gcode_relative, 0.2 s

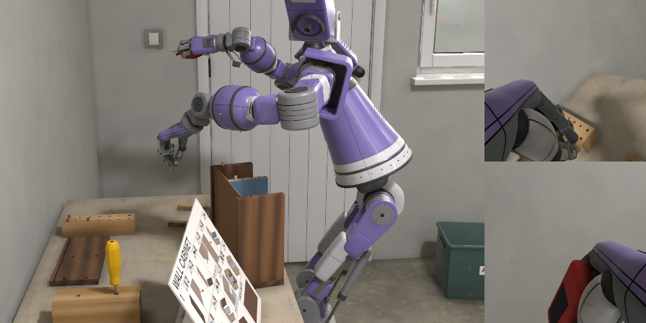R 557 -324 453, 67 -66 -34, 73 66 16, 33, tips -4 21 121, 21 65 124, 4 74 126, -16 67 122. L 451 304 240, 11 -14 -99, -97 20 -13, 0, tips 15 -40 125, 24 -55 126, 6 -52 125, -10 -41 61. Base. Camera -52 2050 791, 16 -94 -29, -99 -17 -1

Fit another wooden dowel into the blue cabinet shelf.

T1 G91 G1 X0.0 Y0.0 Z0.0 A0.0 B0.0 C0.0 S17.8
T2 G91 G1 X-32.9 Y22.7 Z21.7 A2.5 B-3.9 C-0.4 S0.0
